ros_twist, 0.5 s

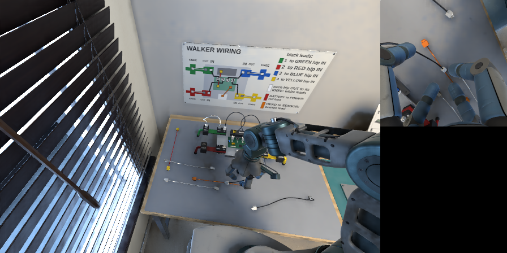R 376 40 136, 0 0 -100, -24 97 0, 75, tips 0 -70 158, 24 0 158, 0 24 157, -24 0 158. Base. Camera 17 178 807, 65 13 -75, 19 -98 0

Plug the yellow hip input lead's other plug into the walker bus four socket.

twist: {linear: {x: 0.036, y: 0.054, z: 0.000}, angular: {x: 0.00, y: 0.00, z: -0.22}}
gripper: {position: 0.076}
thumb: {thumb_x: 0.000, thumb_y: 0.000, thumb_z: 0.000}
index: {index_x: 0.000, index_y: 0.000, index_z: 0.000}
middle: {middle_x: 0.000, middle_y: 0.000, middle_z: 0.000}
ring: {ring_x: 0.000, ring_y: 0.000, ring_z: 0.000}
cmd_vel: {linear: {x: 0.000, y: 0.000}, angular: {z: 0.000}}
